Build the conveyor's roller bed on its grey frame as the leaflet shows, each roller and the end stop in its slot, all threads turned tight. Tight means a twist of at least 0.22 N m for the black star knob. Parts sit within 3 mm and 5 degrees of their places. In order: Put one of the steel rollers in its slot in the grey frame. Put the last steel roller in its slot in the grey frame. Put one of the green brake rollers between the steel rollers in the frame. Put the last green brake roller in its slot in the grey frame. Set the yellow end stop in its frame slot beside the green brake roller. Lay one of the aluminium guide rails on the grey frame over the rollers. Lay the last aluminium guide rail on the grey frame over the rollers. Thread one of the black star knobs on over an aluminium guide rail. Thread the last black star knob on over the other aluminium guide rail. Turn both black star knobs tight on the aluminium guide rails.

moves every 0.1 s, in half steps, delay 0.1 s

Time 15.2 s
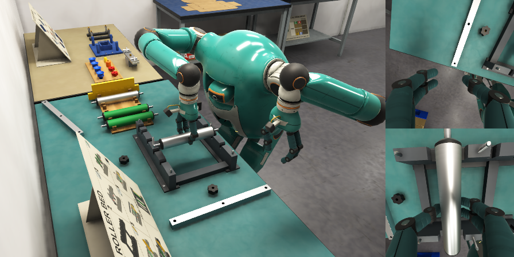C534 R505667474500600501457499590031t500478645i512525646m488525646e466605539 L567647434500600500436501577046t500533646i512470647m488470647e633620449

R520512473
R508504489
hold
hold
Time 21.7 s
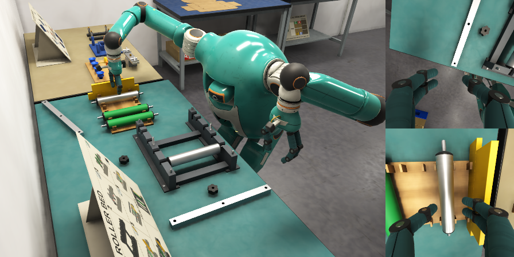C534 R420676585495599512459487590047t500468645i512531646m488532647e444606649 L567647434500600500436501577046t500533646i512470647m488470647e633620449

R499546496
R500540498
R500528500
R500518500
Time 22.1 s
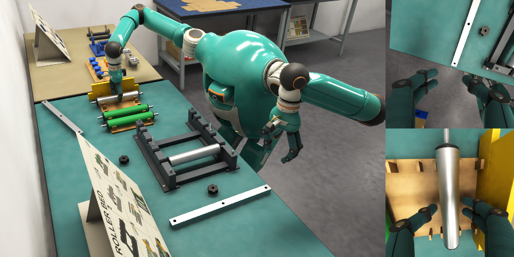C534 R420685584495599512458487590047t500468645i512531646m488532647e443608647 L567647434500600500436501577046t500533646i512470647m488470647e633620449

hold
hold
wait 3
Rt500505500i500495500m500495500
hold
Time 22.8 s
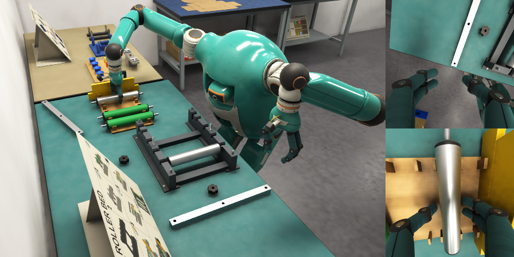C534 R420686584495599511459487590046t500468645i512531646m488531647e443609647 L567647434500600500436500577046t500533646i512470647m488470647e633620449

Ri500495500m500495500
Rt500505500i500495500m500495500
Rt500504500i500499500m500495500
Rt500504500i500501500m500498500
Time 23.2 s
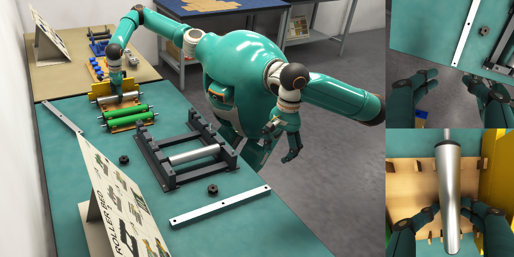C534 R420686584495599512459487590036t500474645i512526647m488526647e443609647 L567647434500600500436501577046t500533646i512470647m488470647e633620449

Rt500505499i500495499m500495499
Rt500517494i500485496m500486496
Rt500527488i500476492m500477492
Rt500530486i500475491m500475491
R500496500t500531486i500474491m500475491
R500486500t500530486
